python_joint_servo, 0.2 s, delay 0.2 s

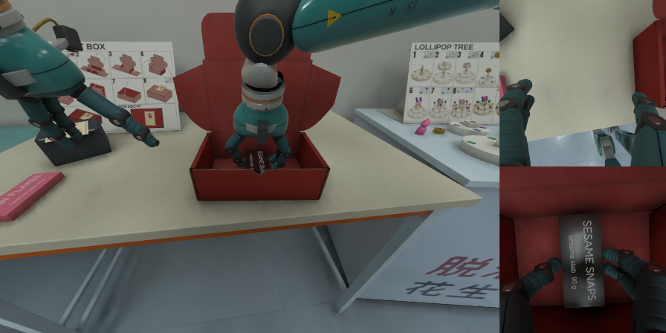R joints 88 33 -84 95 -118 74 -6, 503 -18 41, 32 1 -95, 1 -100 0, 55, tips 0 -37 145, 12 34 146, -12 35 146. L joints 105 78 -107 126 -111 54 -17, 454 240 121, 37 -4 -93, -9 -100 1, 126, tips 0 76 146, 12 -74 147, -12 -74 147. Torso joints 473. Base. Head 0 35. Camera 196 0 242, 82 0 -57, 0 -100 0
right.servo_j([1.534, 0.583, -1.463, 1.651, -2.052, 1.294, -0.099])
right.gripper.move(0.055)
right.move_thumb(0.000, -0.037, 0.145)
right.move_index(0.012, 0.034, 0.146)
right.move_middle(-0.012, 0.035, 0.146)
left.servo_j([1.836, 1.368, -1.860, 2.199, -1.943, 0.944, -0.301])
left.gripper.move(0.126)
left.move_thumb(0.000, 0.076, 0.146)
left.move_index(0.012, -0.074, 0.147)
left.move_middle(-0.012, -0.074, 0.147)
torso.move(0.473)
base.move(0.000, 0.000, 0.000)
head.move(-0.001, 0.610)

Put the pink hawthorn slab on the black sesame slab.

right.servo_j([1.569, 0.599, -1.466, 1.669, -2.015, 1.300, -0.094])
right.gripper.move(0.093)
right.move_thumb(0.000, -0.056, 0.145)
right.move_index(0.012, 0.055, 0.147)
right.move_middle(-0.012, 0.055, 0.147)
left.servo_j([1.834, 1.366, -1.861, 2.198, -1.944, 0.942, -0.301])
left.move_thumb(0.000, 0.075, 0.146)
